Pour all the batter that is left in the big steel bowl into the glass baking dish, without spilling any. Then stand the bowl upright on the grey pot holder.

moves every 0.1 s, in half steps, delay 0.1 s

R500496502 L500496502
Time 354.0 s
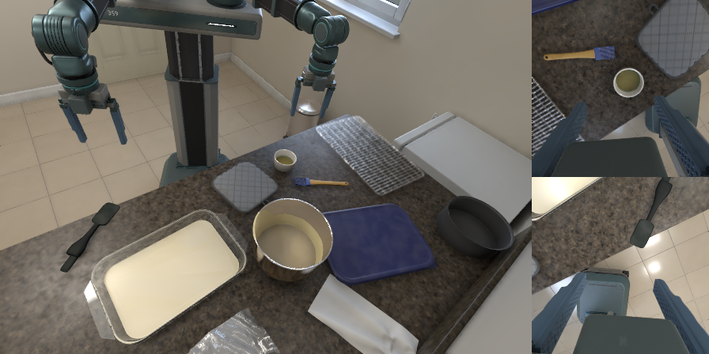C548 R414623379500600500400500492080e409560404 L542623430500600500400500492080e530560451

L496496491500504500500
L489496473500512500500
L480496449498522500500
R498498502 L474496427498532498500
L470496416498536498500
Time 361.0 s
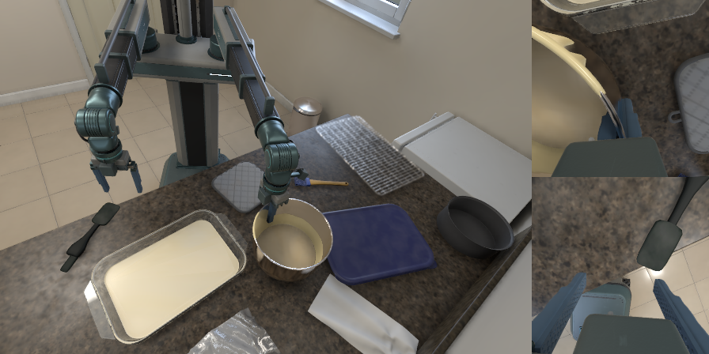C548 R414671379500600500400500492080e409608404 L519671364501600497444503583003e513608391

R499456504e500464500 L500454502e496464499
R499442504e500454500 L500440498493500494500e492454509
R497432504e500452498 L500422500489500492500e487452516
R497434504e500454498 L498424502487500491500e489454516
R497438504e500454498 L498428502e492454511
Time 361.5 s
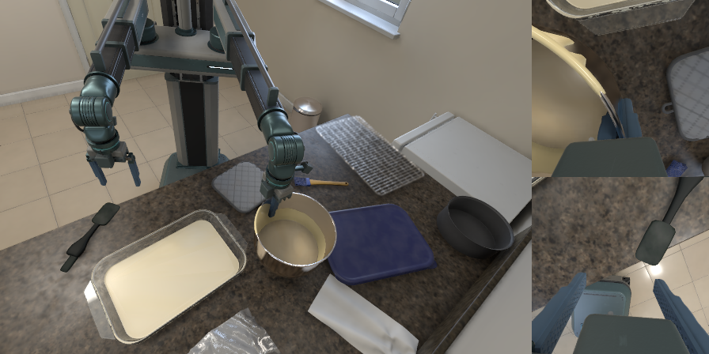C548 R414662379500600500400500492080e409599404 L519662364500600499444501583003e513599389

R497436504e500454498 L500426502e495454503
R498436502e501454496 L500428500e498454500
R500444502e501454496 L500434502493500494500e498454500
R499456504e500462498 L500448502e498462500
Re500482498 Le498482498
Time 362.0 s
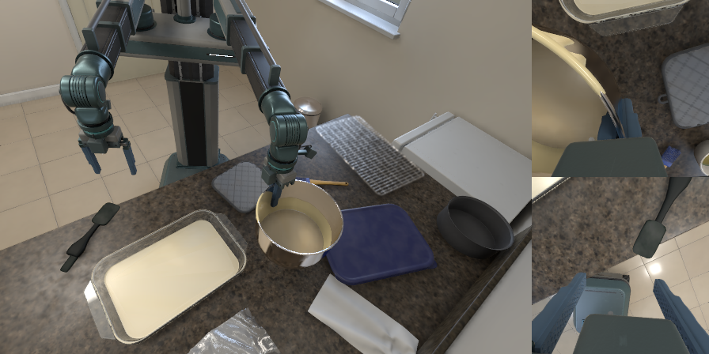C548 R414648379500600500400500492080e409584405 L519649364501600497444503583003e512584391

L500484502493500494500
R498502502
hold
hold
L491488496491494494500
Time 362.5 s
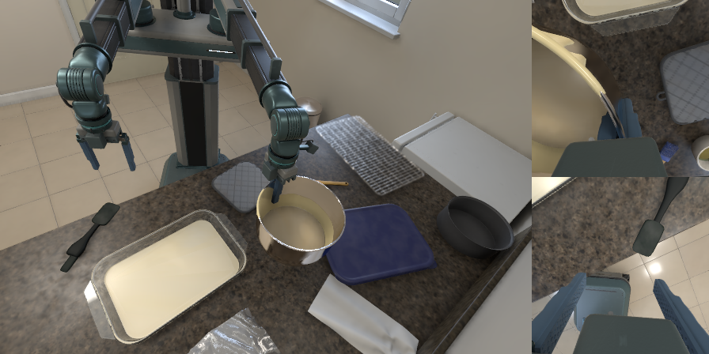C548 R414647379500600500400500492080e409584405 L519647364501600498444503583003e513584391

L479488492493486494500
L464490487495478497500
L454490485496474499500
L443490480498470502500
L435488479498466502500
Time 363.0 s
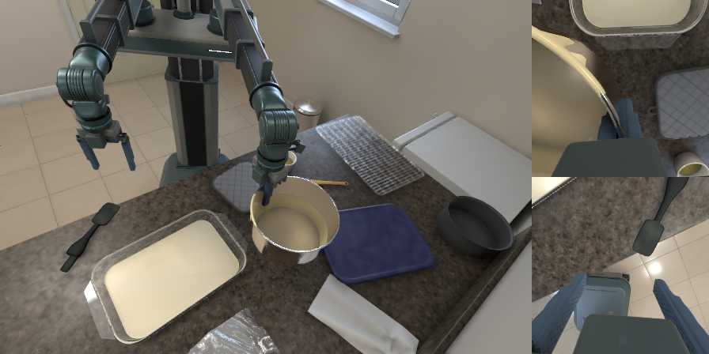C548 R414647379500600500400500492080e409584405 L509647361500600500428500570003e505584386

L431488478500464502500
L427488479499464504500
L425488477499464504500
L422486474499466504500
L420486472501466506500
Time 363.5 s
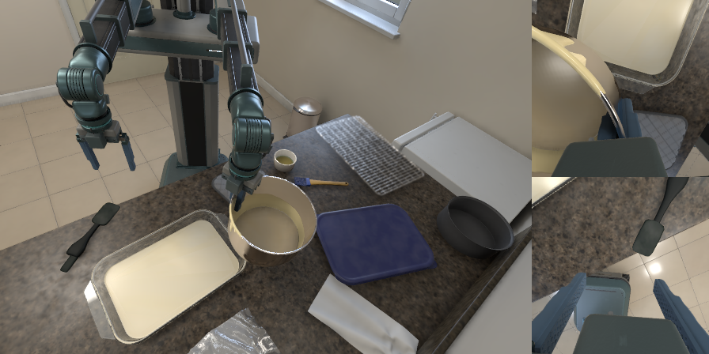C548 R414647379500600500400500492080e409584405 L490647354490599503410489542003e494584377

L417484469500466508500
L417484467500466508500
L415482465498468508500
L414482460498468510500
L413480456500468510500
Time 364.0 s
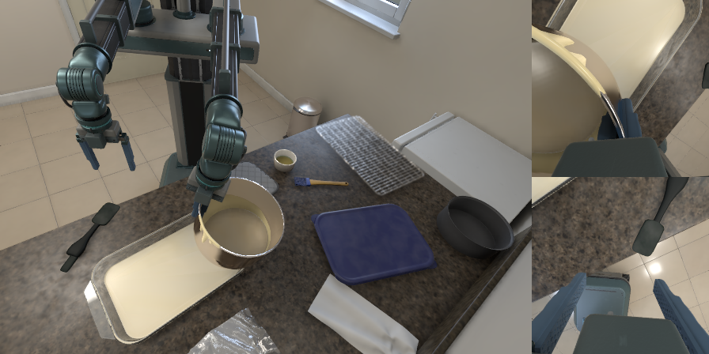C548 R414647379500600500400500492080e409584405 L467645344472596500405473512003e484584370

L414478452500470512500
L415476448498470512500
L415474446497472514500
L415470446497474516500
L419466445494476517500
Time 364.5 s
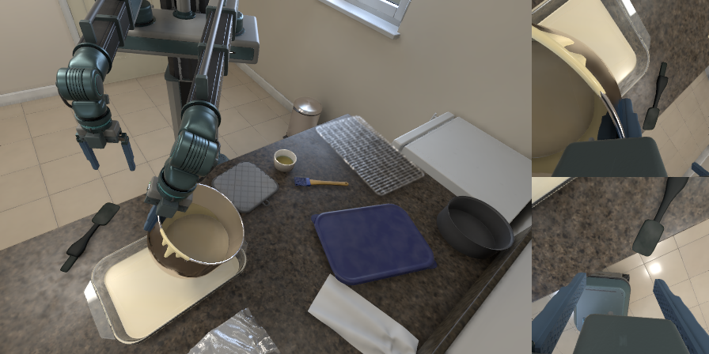C548 R414647379500600500400500492080e409584405 L444640330453588490413452487003e474584362

L421462445494478519500
L429458449494482521500
L437456457494486521500
L449456469492492519500
L459458480493496517500
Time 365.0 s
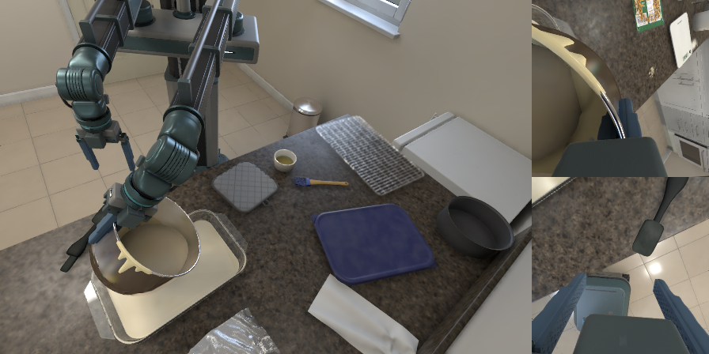C548 R414647379500600500400500492080e409584405 L425629317435571475432430479003e468584358

L480460490493500515500
L496462499495500513500
L509464506496500511500
L513464509496502511500
L514466509496502511500
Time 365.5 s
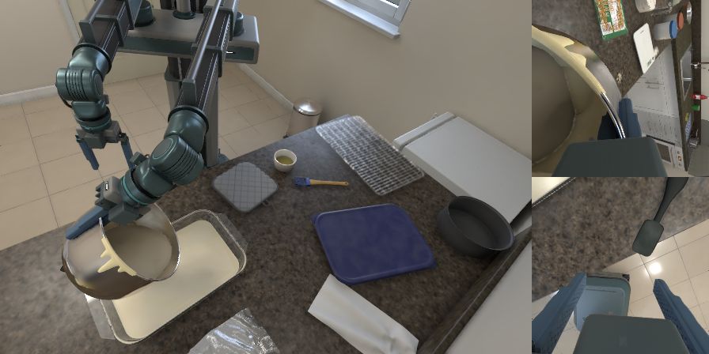C548 R414647379500600500400500492080e409584405 L423620316423557471446418484003e472584359

L513468509496500509500
L511468508496500509500
L511468508496500507500
L513468509496500507500
L513468509496500507500
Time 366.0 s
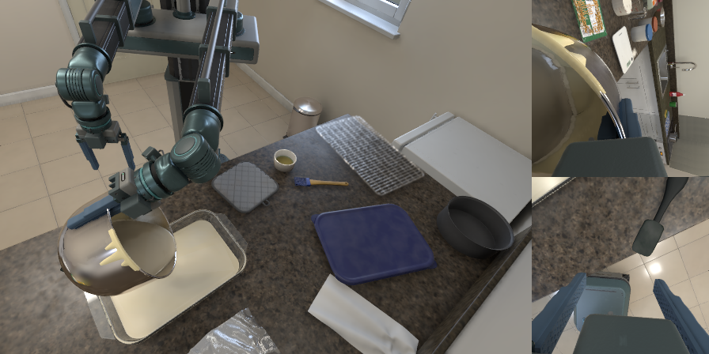C548 R414647379500600500400500492080e409584405 L426613317416545469456411488003e478584362

L513470507496502507500
L509474506499502506500
L507478506499500504500
L505482507502500502500
L503488507502498500500
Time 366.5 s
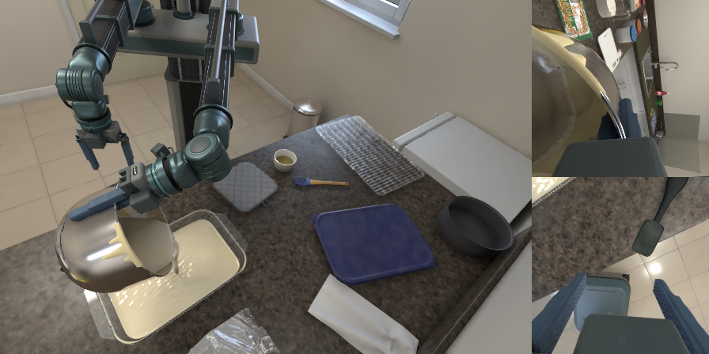C548 R414647379500600500400500492080e409584405 L428608317413537469464407490003e482584362

L501492504504498499500
hold
L501492504502500498500
hold
L501494504
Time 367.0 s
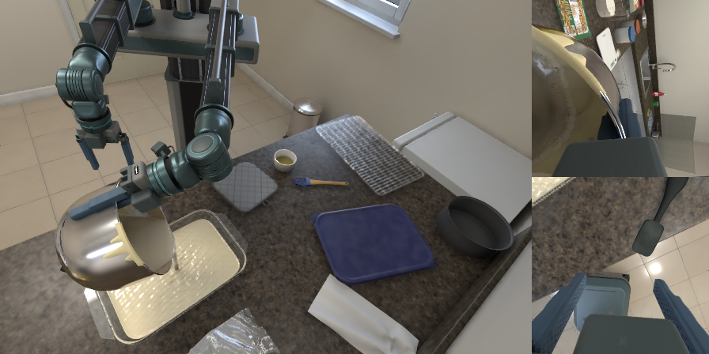C548 R414647379500600500400500492080e409584405 L428608317413537469465407488003e482584362

R500504502e501510496 L501502504e503510495
R500518502e501524496 L502516502e503524495
R500534502e500536498 L502532502e501536494
R499548504e500544498 L502544502e499544494
R499554504e500546498 L501552504e499546496
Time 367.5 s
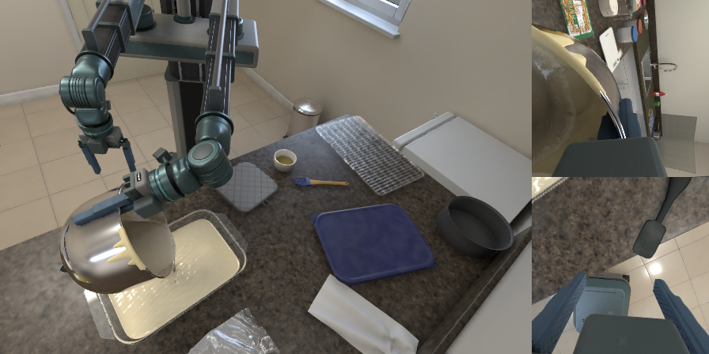C548 R414654379500600500400500492080e409591405 L428615317413537469465407488003e482591362

R499554504e500546498 L499548504e499546496
R500554502e501546496 L499546504e499546496
R502552502e501546496 L501544504e501546496
R502552502e500546498 L501544504e501546496
R499546504e500546498 L501536504e503546496
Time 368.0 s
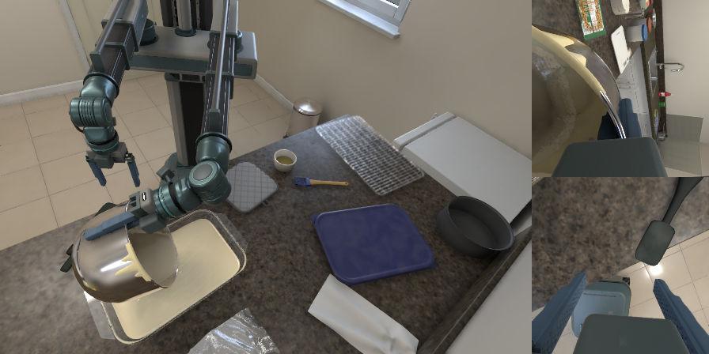C548 R414666379500600500400500492080e409603404 L428628317413538469464408487003e482603362

R499532504e500538498 L501522504e505538497
Re500518498 L501506504e501518496
L501496504502500498500e499502494
Le499500494
hold
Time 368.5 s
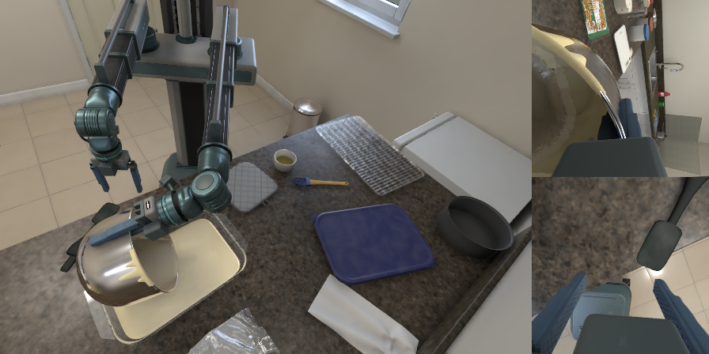C548 R414671379500600500400500492080e409608405 L428632317413537469465407487003e482608362

hold
hold
L503488505500500500500
L505484505498500502500
L507482506497500504500
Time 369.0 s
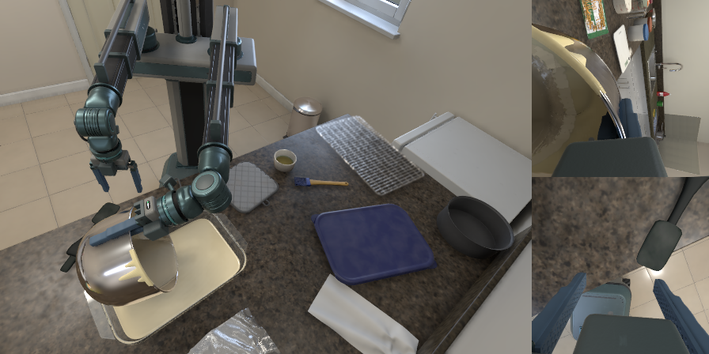C548 R414671379500600500400500492080e409608405 L428631317412536469466407488003e483608362

L509480506499500504500
L509478508499500506500
L509478508497500505500
L509476506497500505500
L511476506499500506500
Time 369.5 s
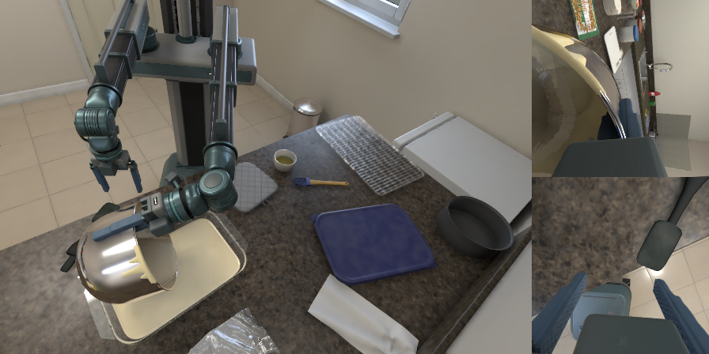C548 R414671379500600500400500492080e409608405 L430627318410530468472404490003e486608364

L511474506498500508500
L509474508496500507500
L509476508496500507500
L511476506497500505500
L511476506496500507500
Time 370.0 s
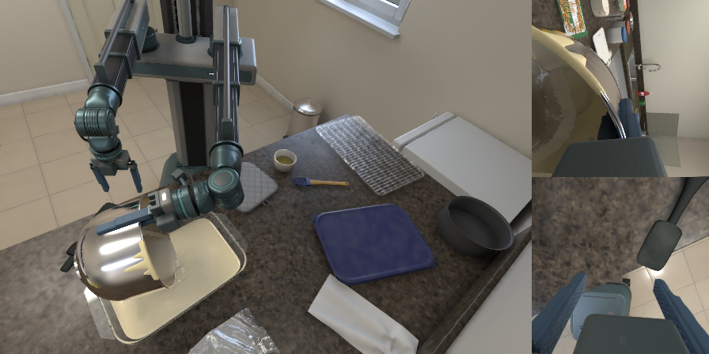C548 R414671379500600500400500492080e409608405 L433622319408522467479403492003e489608365

L511474506496500507500
L511474508498500508500
L511474508498500508500
L509474508496500507500
L509474506496500507500
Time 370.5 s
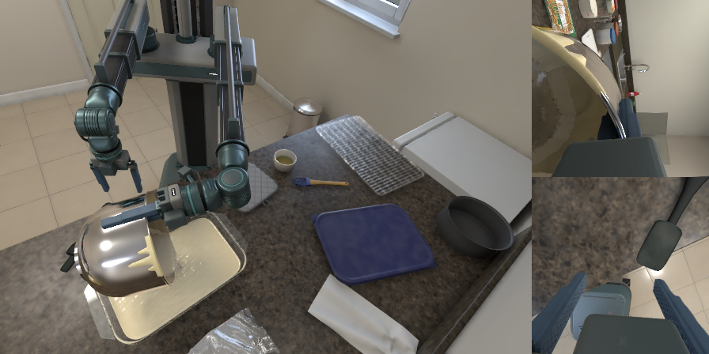C548 R414671379500600500400500492080e409608405 L436618320407515467486401495003e492608366

L511474506496500507500
L511474506496500507500
L511472508496500509500
L511472508496500509500
L511474508496500509500
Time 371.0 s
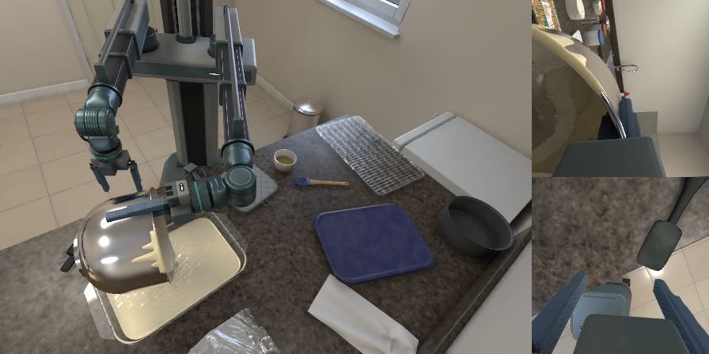C548 R414671379500600500400500492080e409608405 L438613321406507467493400498003e495608367

L511474506496500509500
L511474506498500510500
L511472508498500510500
L511472508496500509500
L511472508496500509500
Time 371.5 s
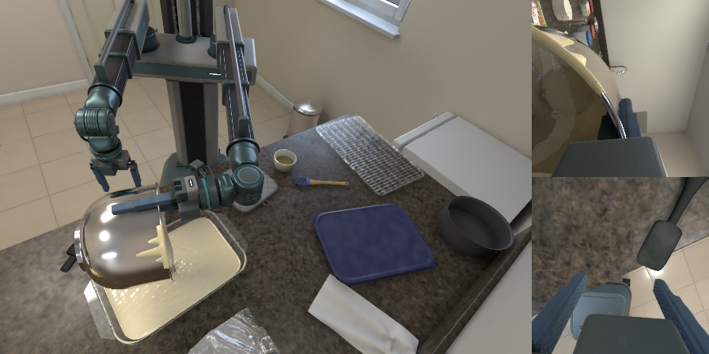C548 R414671379500600500400500492080e409608405 L441609322406501466500400499003e497608368

L511474506496500509500
L511472506496500509500
L515470507496500511500
L516468509496500511500
L520466510495500513500
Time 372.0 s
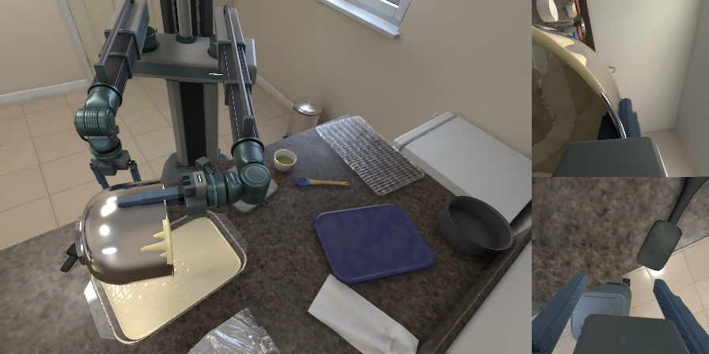C548 R414671379500600500400500492080e409608405 L445603323406492467508400502003e501608369

L520462512493500515500
L524458513493500517500
L528456514493500517500
L532452515494500519500
L534450515494500521500
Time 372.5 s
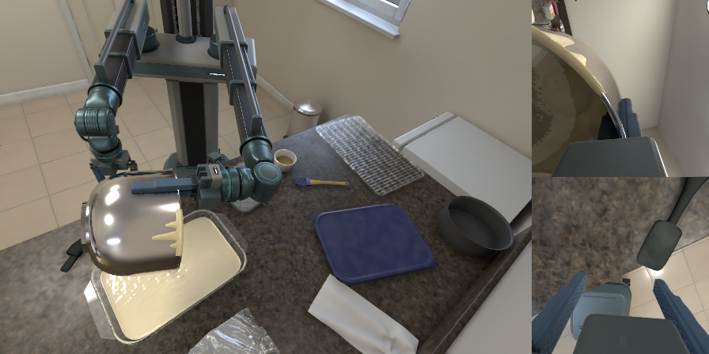C548 R414671379500600500400500492080e409608405 L452595326408478467520402507003e506608371

L535446517491500523500
L537444518491500523500
L537444518491500525500
L538446516491500525500
L538448516491500523500
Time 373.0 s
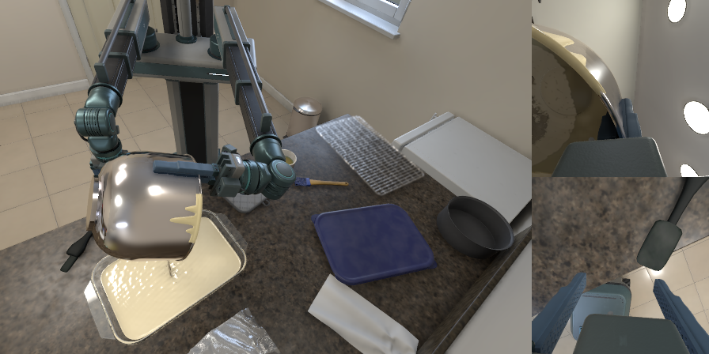C548 R414671379500600500400500492080e409608405 L462584329414460469538408513003e511608374

L536450515492500521500
L529454516492500521500
L526458513492500519500
L520464512493500515500
L516470509495500513500
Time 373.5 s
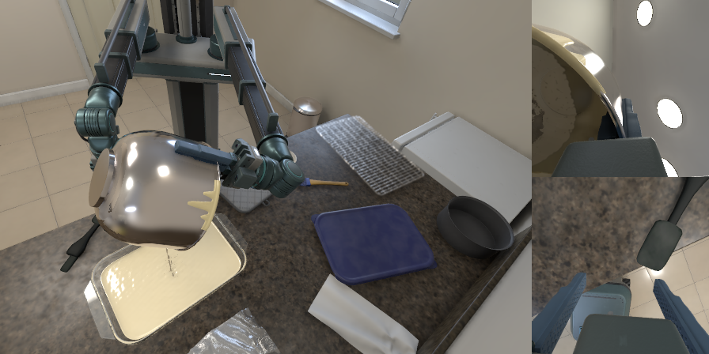C548 R414671379500600500400500492080e409608404 L470575332420446472551416518003e515608375

L509478506496500509500
L503484505
L499488504499500506500
L497488504499500506500
hold
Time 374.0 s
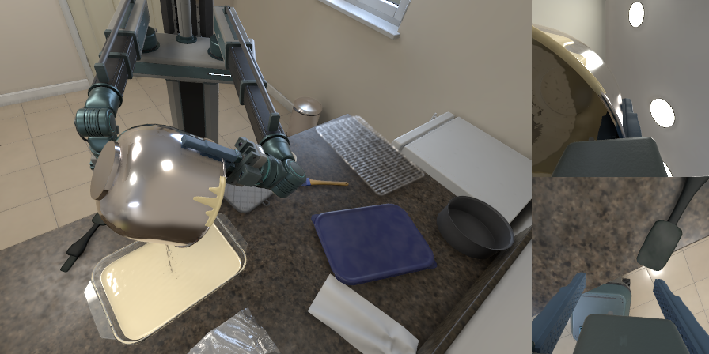C548 R414671379500600500400500492080e409608404 L471574333422444472553417518003e515608375

hold
L501486504497500505500
L503484505496500507500
L505484505
L503484505498500508500
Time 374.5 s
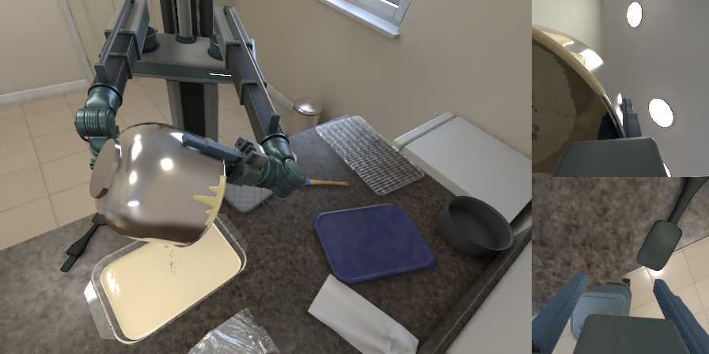C548 R414671379500600500400500492080e409608405 L472573333423443473554418519003e515608375

L503484505496500507500
L503484505496500507500
L503484505496500507500
L503484505
L503484505496500507500
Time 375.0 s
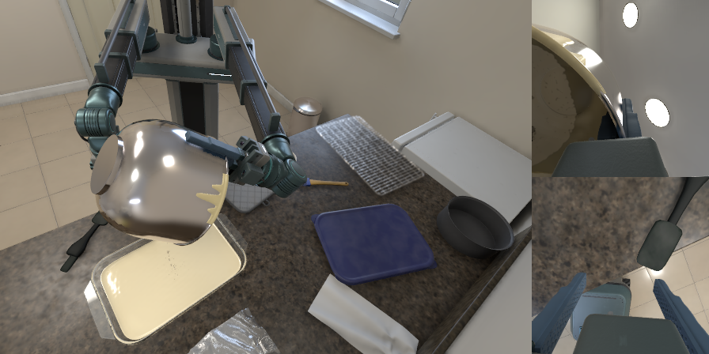C548 R414671379500600500400500492080e409608405 L473572333424441473556419520003e516608375

L505484505496500507500
L505484505498500508500
L503484505498500508500
L503484507496500507500
L503484505496500507500
